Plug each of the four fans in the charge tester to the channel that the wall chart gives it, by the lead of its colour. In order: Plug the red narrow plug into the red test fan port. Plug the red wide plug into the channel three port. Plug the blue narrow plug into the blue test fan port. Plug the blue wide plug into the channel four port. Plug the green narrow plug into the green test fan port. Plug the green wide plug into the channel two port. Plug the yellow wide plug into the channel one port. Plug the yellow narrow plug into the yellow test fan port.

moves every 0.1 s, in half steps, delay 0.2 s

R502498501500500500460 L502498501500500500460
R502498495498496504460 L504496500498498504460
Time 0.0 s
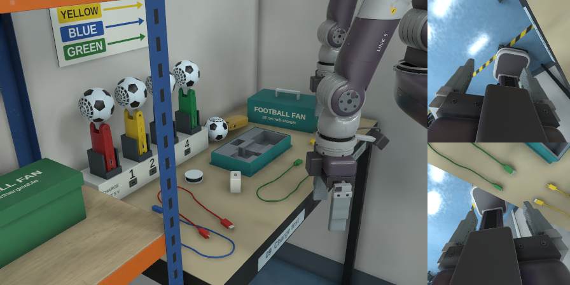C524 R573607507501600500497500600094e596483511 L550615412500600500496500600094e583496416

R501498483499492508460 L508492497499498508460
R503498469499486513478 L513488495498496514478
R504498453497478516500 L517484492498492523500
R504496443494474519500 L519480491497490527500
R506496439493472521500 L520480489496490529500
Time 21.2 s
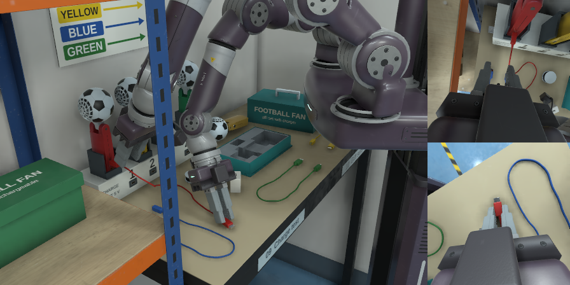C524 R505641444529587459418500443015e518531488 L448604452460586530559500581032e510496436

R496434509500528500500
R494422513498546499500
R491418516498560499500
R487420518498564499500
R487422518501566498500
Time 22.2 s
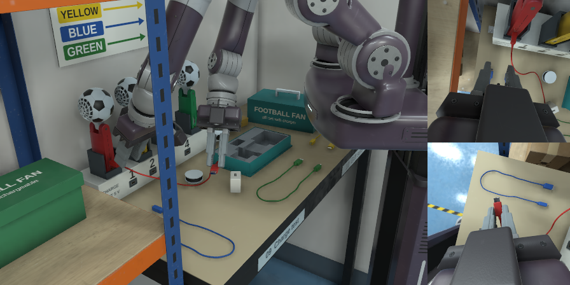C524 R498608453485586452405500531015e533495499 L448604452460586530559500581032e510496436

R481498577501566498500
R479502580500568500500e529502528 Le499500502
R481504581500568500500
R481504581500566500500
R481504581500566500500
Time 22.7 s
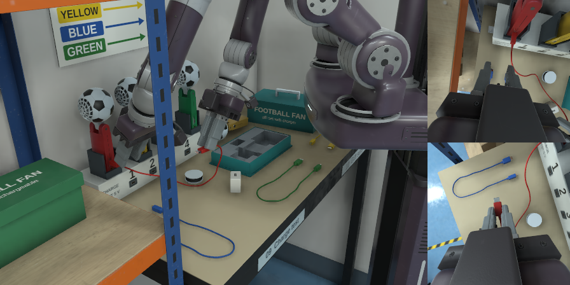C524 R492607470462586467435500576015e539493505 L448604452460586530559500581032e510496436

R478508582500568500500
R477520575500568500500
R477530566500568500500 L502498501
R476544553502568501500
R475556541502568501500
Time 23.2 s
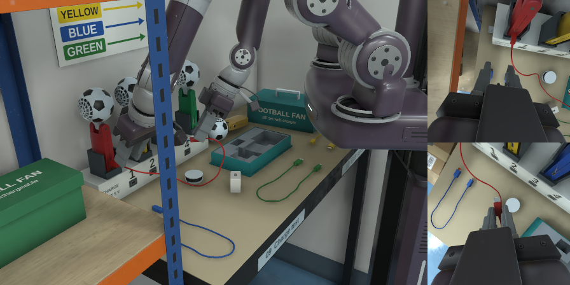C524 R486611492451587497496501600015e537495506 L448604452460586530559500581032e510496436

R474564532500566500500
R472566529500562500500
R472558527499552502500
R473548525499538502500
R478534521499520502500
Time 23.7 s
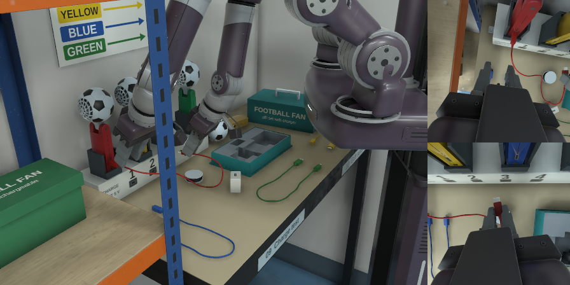C524 R479627501458587525551500586015e524510498 L448604452459586530559500581032e510496436

R482520516
R490508508
R498502504502500501500
hold
R502498501
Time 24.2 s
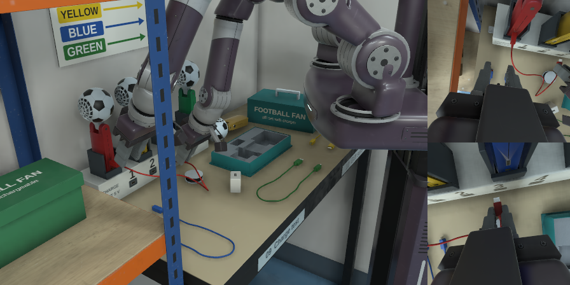C524 R475632504460587529559500581015e520516498 L448604452460586530559500581032e510496436

hold
R500500504
R499504506
R500506509
R500506509
R500506509
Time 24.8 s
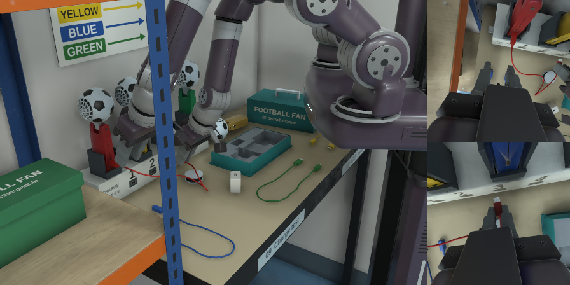C524 R475632505460587530559499581015e520516499 L448604452460586530559500581032e510496436

R501508507
R500508509
R500506509
R500506509
R498504510
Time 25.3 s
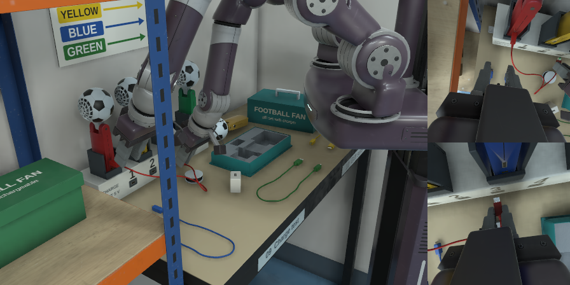C524 R475635507460587530559499581015e518519500 L448604452460586530559500581032e510496436

R496502509
R494500508
R492498507
R492496507
R493498510
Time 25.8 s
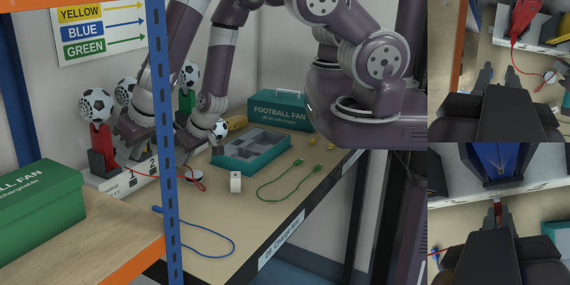C524 R473636509460587530559499581015e518520501 L448604452460586530559500581032e510496436

R488498512
R485498513
R482498516
R478498519
R498500504501502503500
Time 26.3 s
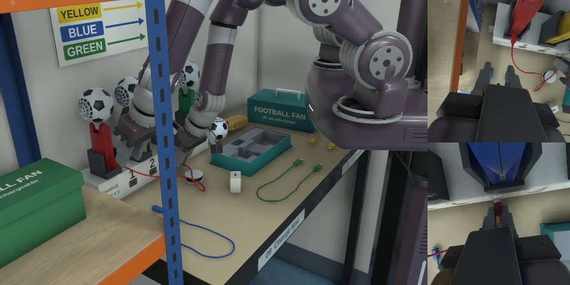C524 R473636509461588529558499582015e517520503 L449604451459586530559500581032e510496436

hold
hold
hold
hold
hold
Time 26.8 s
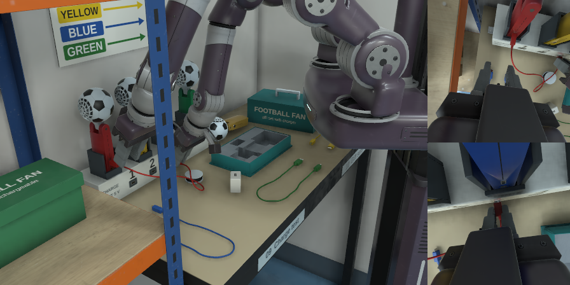C524 R472636510460587529558500581015e517520502 L448604452460587530559500581032e510496436

R506498501499500502500
R504498502501502503500
hold
R503498503
R502498505
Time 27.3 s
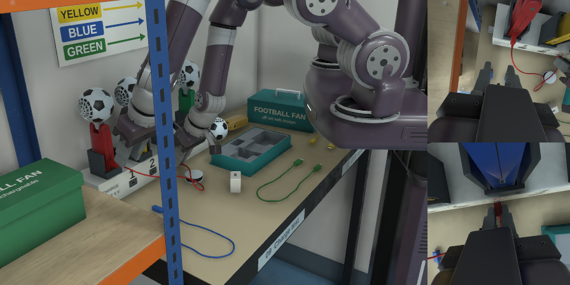C524 R472636510459586530559500581015e517520502 L448604452460586530559500581032e510496436

R499498506
R497498507
R496498509
R492498512
R490498513
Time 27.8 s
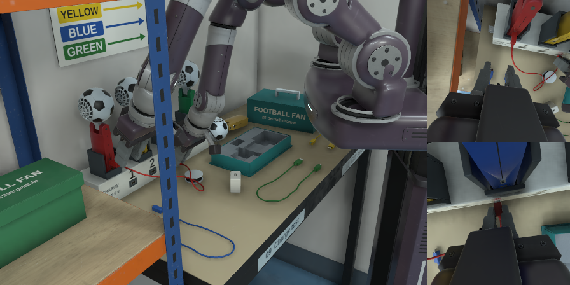C524 R472636510460587529559500581015e517520502 L448604452459586530559500581032e510496436

R489498515
R487498514
R484498517
R480498520
R500500504501500503500
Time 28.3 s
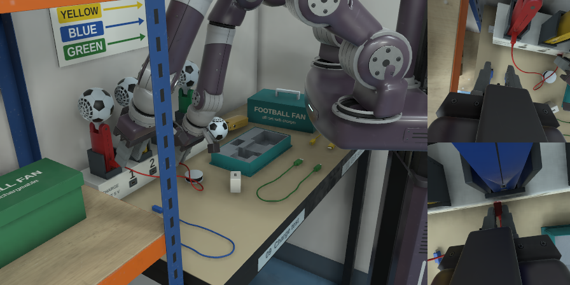C524 R471636510461587529559500581015e516520504 L449604452459586530559500581032e510496436

hold
hold
hold
hold
hold
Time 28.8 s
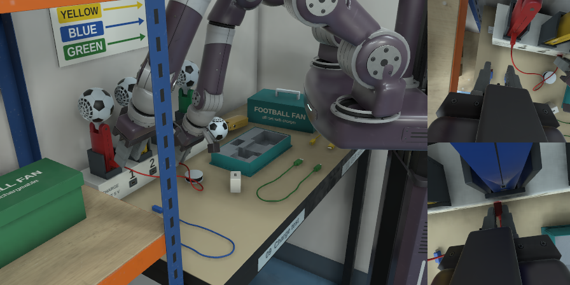C524 R471636510460587528558500581015e516520503 L448604452460586530559500581032e510496436

R501498503500500500500
hold
hold
hold
R502498501
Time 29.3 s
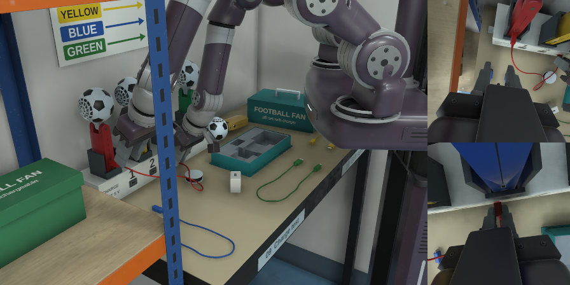C524 R471636510460587528558500581015e516519503 L448604452460586530559500581032e510496436

hold
hold
hold
R501498503501500503517 L518498489
R500498504503500503500 L534498474
L554498459
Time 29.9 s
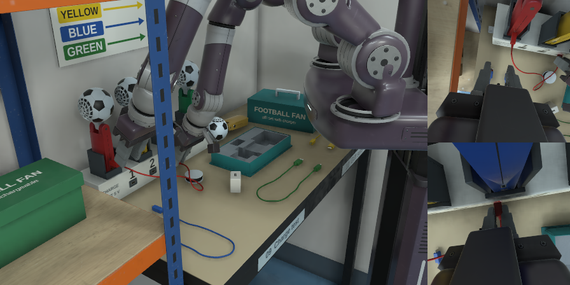C524 R471636510460587529559500581015e516520503 L448604452460586530559500581032e510496436

L568500447
L577500441
R500494504 L584500437
R510484498 L586500436
R520466489 L584500435500502500500
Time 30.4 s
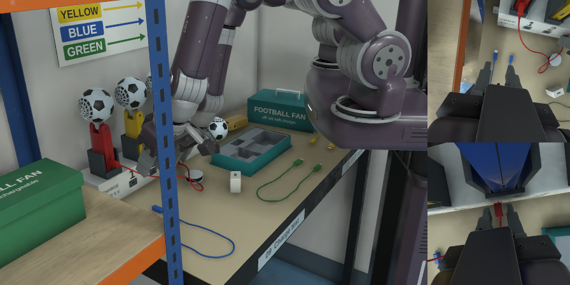C524 R471636511459586530559500581032e516520503 L464604438459586530559500581032e516492428

R531446479 L585500433
R541432472 L584502435499502497500
R551424466 L580502440
R551420460500502500500 L573500445
R539424447 L556500459
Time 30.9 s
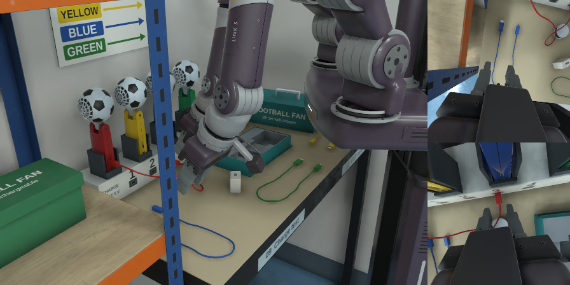C524 R478623506459586530558500581032e522510501 L486604421459586530560500580032e526488414

R522434433 L537500473
R495452419 L518500489
R472470411500502500500
R457484410 L502500501
R450496411
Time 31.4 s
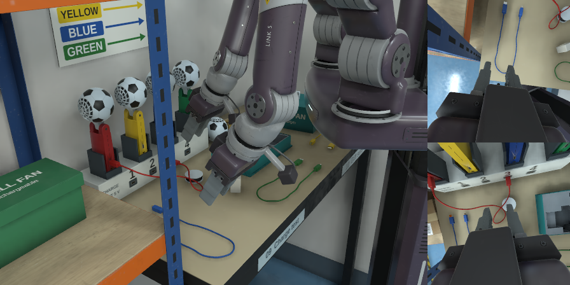C524 R481607486459586531559500580032e534498492 L496604413460586530560500580032e533487406

R449510413
R452524417499500502500
R460544425
R469564433
R481576450
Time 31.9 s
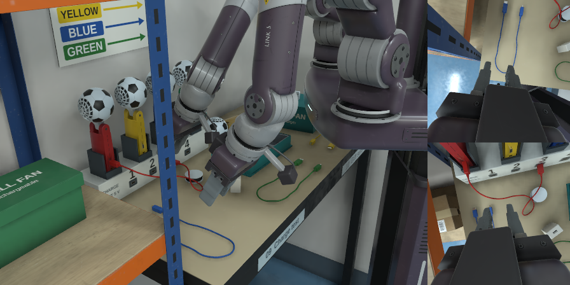C524 R470610465460586531560499580032e531510483 L496605412460587530560500580032e533487406

R490576465
R497560479501500503500
R499540487
R501520494
hold
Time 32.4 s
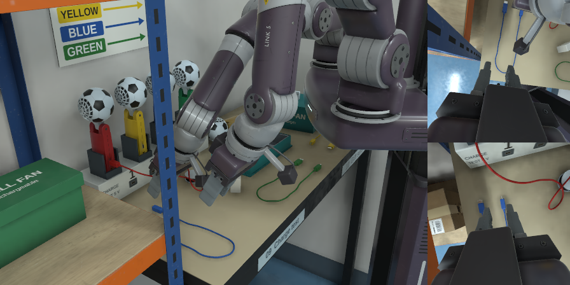C524 R466628454460586533561498579032e527534475 L496605412460587530560500580032e533487406

hold
hold
R499508513497498501500
R498520523496498500500
R499536526
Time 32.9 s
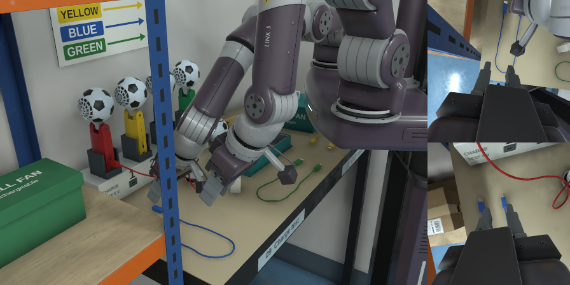C524 R466630454459586532560499580032e527537475 L496605412460587530560500580032e533487406

R498548523498498499500
R498546514
R499532506
R502518501
R502508501
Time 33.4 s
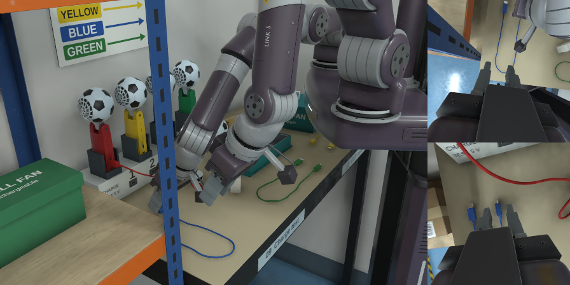C524 R465640459459586530559500581032e525541477 L496605412460587530560500580032e533487406

R502504501
R503504503
hold
hold
R503500503500500500468
R503498503
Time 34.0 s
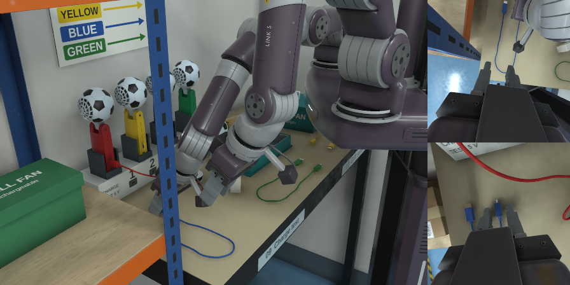C524 R465642459459586530559500581032e525544477 L496605412460587530560500580032e532487406

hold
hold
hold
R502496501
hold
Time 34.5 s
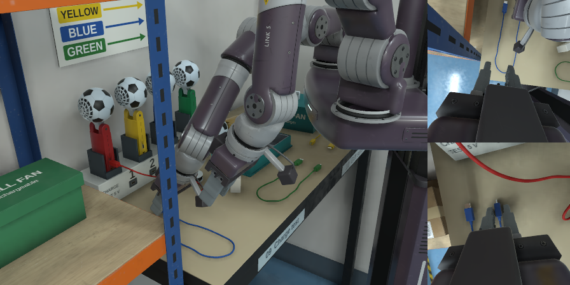C524 R465642459459586530559500581011e525544477 L496605412460587530560500580032e533487406

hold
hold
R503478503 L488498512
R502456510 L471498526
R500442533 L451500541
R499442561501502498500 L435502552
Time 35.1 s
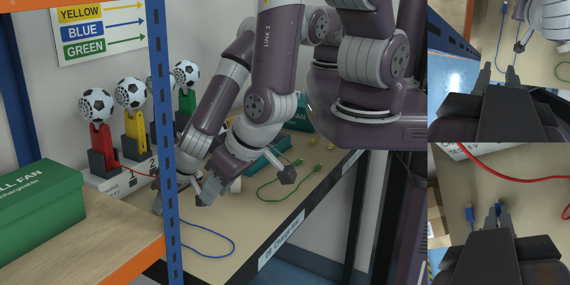C524 R465641459459586530559500581011e525542477 L495605413460587530560500580032e532487406

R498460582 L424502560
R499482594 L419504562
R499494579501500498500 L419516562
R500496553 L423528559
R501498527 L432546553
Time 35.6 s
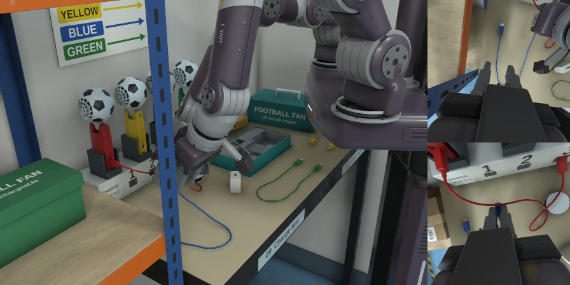C524 R464630474459586529559501581011e522525485 L477606426461587530560500580032e521490417

L443562544
L456574533
L470574524
L484558515
L491538509
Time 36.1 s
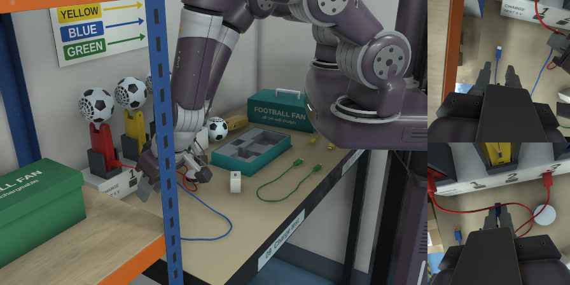C524 R464630481460587530559500581011e521523488 L459622439461587530560499580032e505509426

L498518504
hold
L502498501
hold
hold
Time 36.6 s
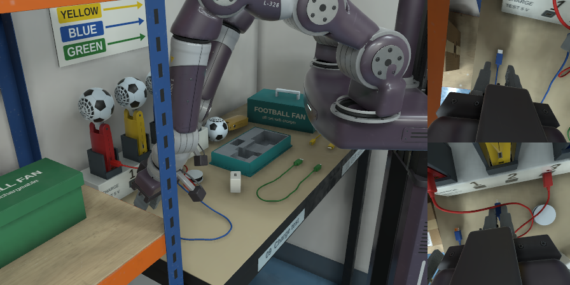C524 R464630481460587530559500581011e521523488 L457629441460587530560500580032e502514427

hold
L497506507
L491518511
L489530515
L487536514499498502500
L493532510
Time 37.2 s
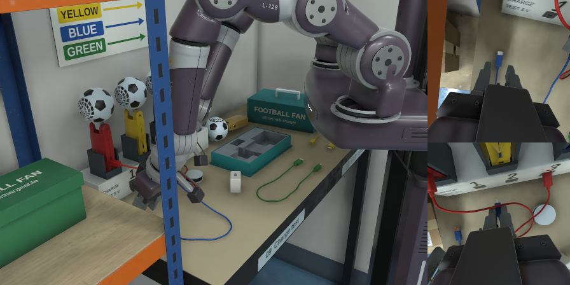C524 R464630481460587530559500581011e521523488 L456632442460587530560500580032e501516428

L499524506
L501514503
L501508503
L502502501
L504502502
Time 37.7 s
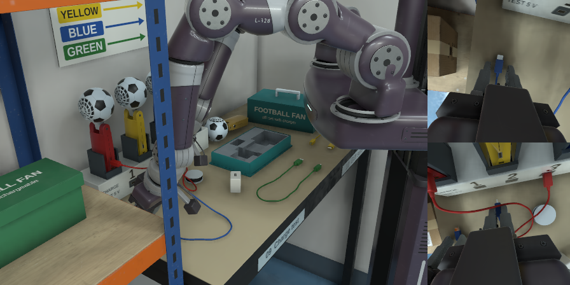C524 R464630481460587530559500581011e521523488 L454640444459586530559500580032e498524429

hold
hold
L501498503
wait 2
L502502501
L502504501
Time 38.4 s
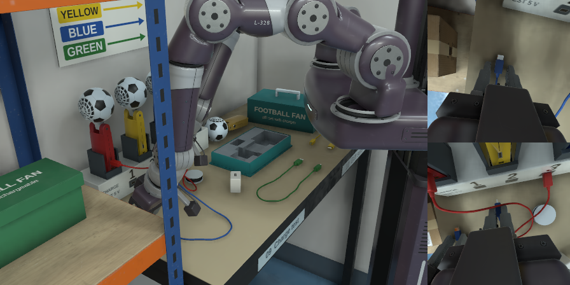C524 R464630481460587530559500581011e521523488 L454640444459586530559500581032e498524429

hold
hold
L504500502500500500468
L504496502
hold
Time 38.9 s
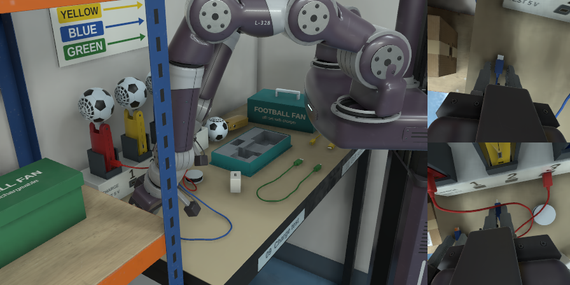C524 R464630481460587530559500581011e521523488 L454640444459586530559500581017e498524429

hold
hold
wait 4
L501496503
hold
hold
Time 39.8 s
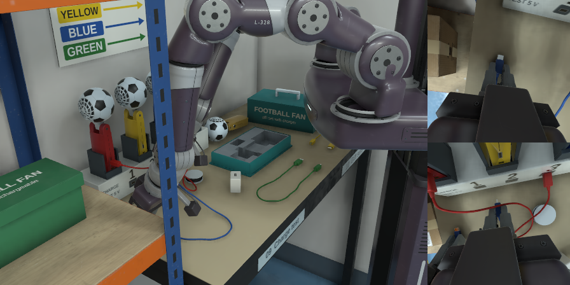C524 R464630481460587530559500581011e521523488 L454640444459586530559500581015e498524429

hold
R518500495495500496500 L504484502
R534500487492500490500 L504468502
R550498481488500483500 L506456501
R565498479487500481500 L507452499
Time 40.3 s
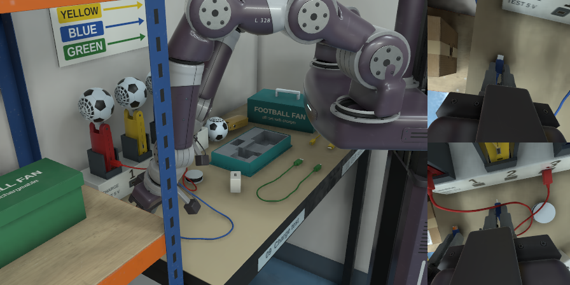C524 R467630480463589527559500581011e522521488 L454637444459586530559500581015e499521429

R569494479487500481500 L508452497
R567492482488500483500 L510454498499500497500
R553490489491500487500 L510460498
R538492493493500490500 L509468500
R521496497 L506482501
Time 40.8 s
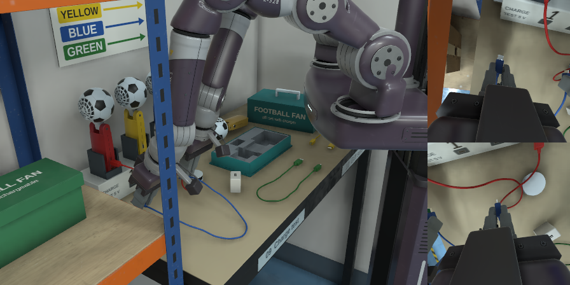C524 R481629475475595518560500580011e525515487 L455626443460587529559500581015e503512429

hold
hold
R501498503
R501494503
R503478503
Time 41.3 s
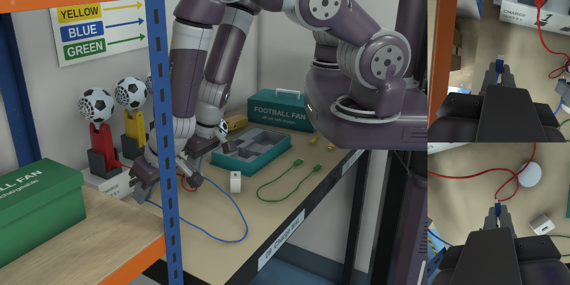C524 R485628474478596516560500580011e526513487 L456623443460587529559500581015e504508429

R505456504500498500500 L502494501
R505426509501494503500 L503478503
R507406514503492503500 L505456504
R509392519505490504500 L507426510
R510388522505488504500 L508406517
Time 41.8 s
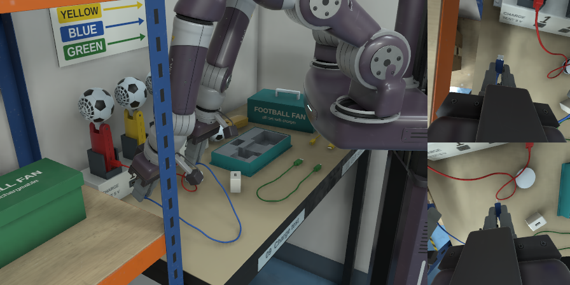C524 R485617475476596515557501582011e529505490 L456620443460587529559500581015e505507429

R510388526506486507500 L508394521
R511392534507486508500 L511390525
R516400551509486513500 L516392533502502501500
R523416570511486518500 L521400545505502504500
R530444588512486523500 L531418567507500508500
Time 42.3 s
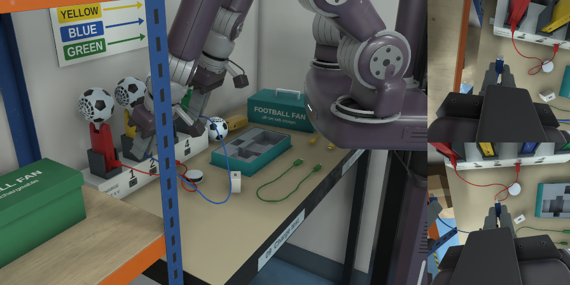C524 R487586483466593516545501589011e545482504 L458592448459586529559501581015e521485435

R533468601513486525500 L540438586510500511500
R537488607511486520500 L547464600511502514500
R541496609507488514500 L550486604511502514500
R543500608505488504500 L553498601510502511500
R544504606502488496500 L556500600506502507500
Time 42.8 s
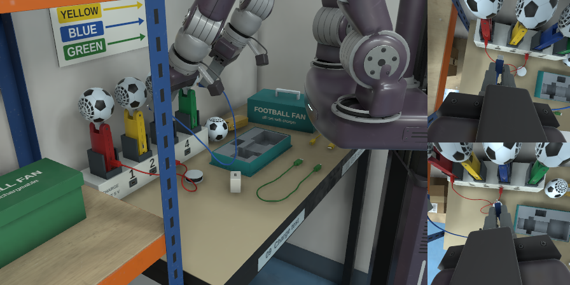C524 R494578505448584518534501594011e558473516 L467578467451580535559500581015e534476442

R545514604500488489500 L558502599e525498546
R543526599499486487500 L556506595497500497500e521496551
R534536575500488489500 L547508581496500494500e515500544
R523544550501492494500e507518510 L537508563495502491500e514504533
R518548539502494495500 L531508553495502491500
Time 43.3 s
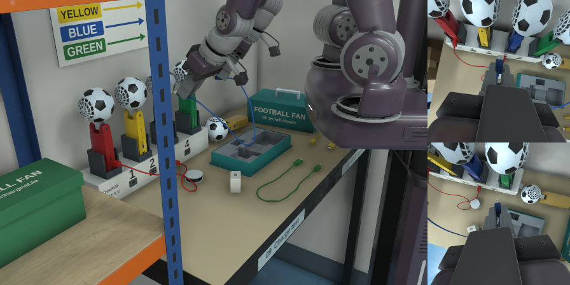C524 R505581531451587510521501598011e569472530 L480579493449578536559501581015e542475454

R515554535503494497500e469528510 L531514553493502490500
R515570535504492502500e440534517 L536536565494500489500
R512580527501490503500 L536562571492500488500
R510568518498490504500e417538524 L523586561493500490500
R507544510 L509598544496502494500
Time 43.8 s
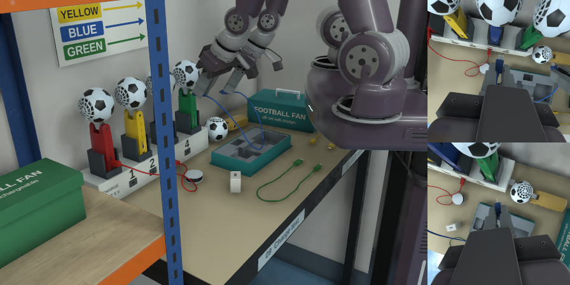C524 R509599541451587506513500599011e560483535 L490588510457585531559500581015e541479468

R504520502 L498604523
L493608510
L492608507
L490602507
L488586508
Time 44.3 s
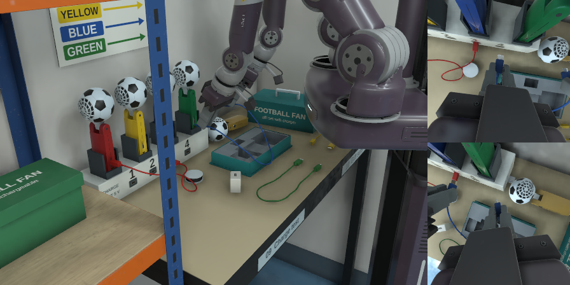C524 R510604543450587505510501599011e552486537 L489613517460587529560500580015e531495482

L489564506
L489542504
L492526503
L497512501
L500502500
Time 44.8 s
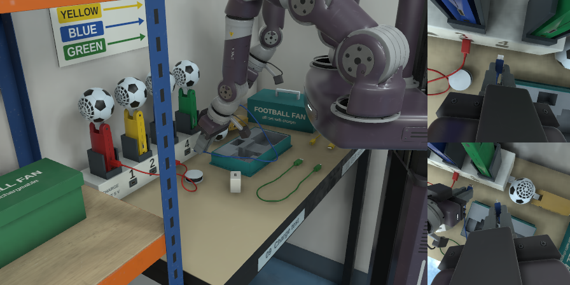C524 R510605543450587505510501599011e552486537 L486631520460587529560500580015e523513489

hold
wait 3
R502498496 L502498496
L502498495
hold
R503498497
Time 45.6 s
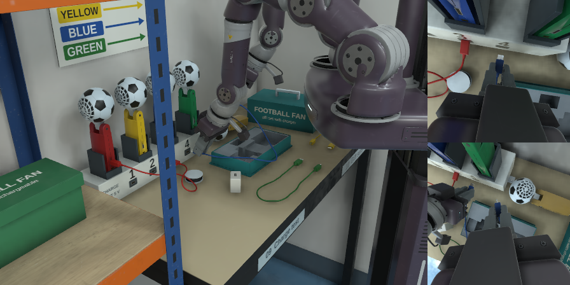C524 R509605542450587505510501599011e552486537 L486632520460587530560500580015e522515490

hold
hold
L500500500
L498502504
R501498498 L496504505
L496506505
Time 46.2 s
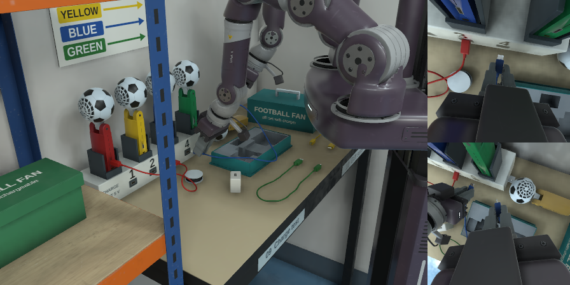C524 R510605542450587505510501599011e552486537 L485632520460587530560500580015e522516490

L497506503
L498504504
L496502505
L493502506
L493500506
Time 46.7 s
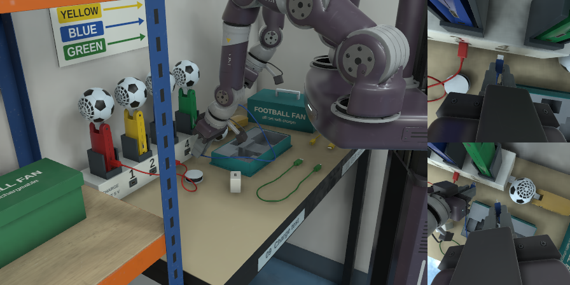C524 R509605542450587505510501599011e552486537 L484634521460587530560500580015e521517490

L493498506
L493496506
L494496504
L491498505
L490498507
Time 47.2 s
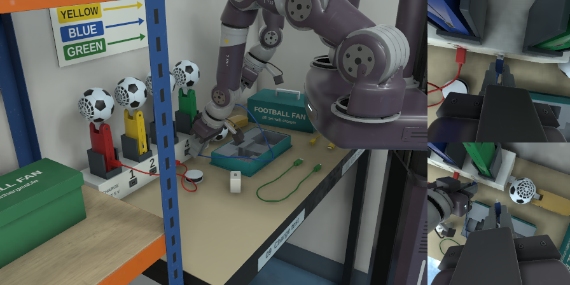C524 R510605542450587505510501599011e552486537 L482634523460587529560500580015e521518491

L488498508
L484498510
L484498510
L481498513
L481498513
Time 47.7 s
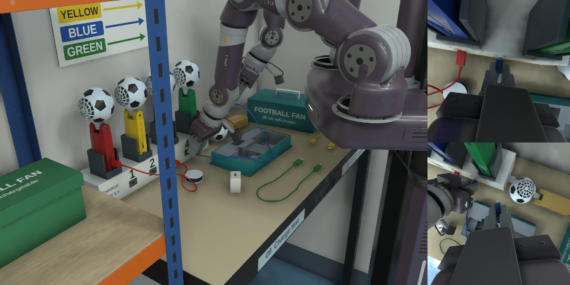C524 R510604542450587505510500599011e552486537 L481634524461587529560500580015e520519490

L481498513
L477498516
L474498519
L497500503501500503500
L497498501503500503500
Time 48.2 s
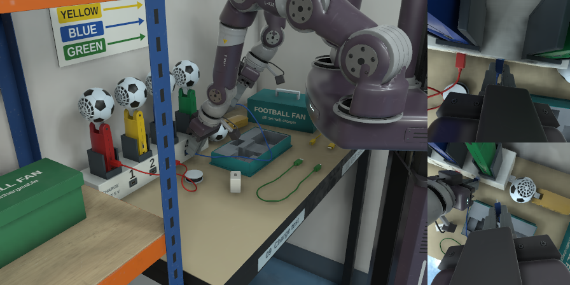C524 R510604542450587505510500599011e552486537 L480634524462588528560500580015e520519491

hold
L497498503
hold
hold
L500500500500500500500
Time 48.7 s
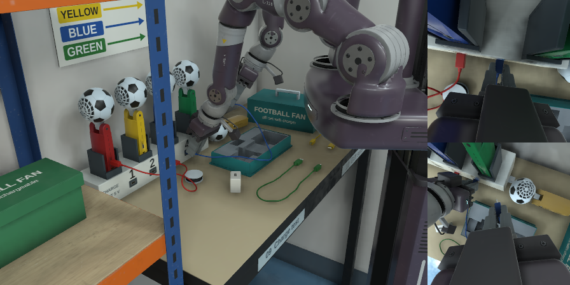C524 R510604542450587505510500599011e552486537 L480634524461588528559500580015e520519491

hold
hold
hold
L500500500500500500517
L500498500502500501500
L497496501503500503500
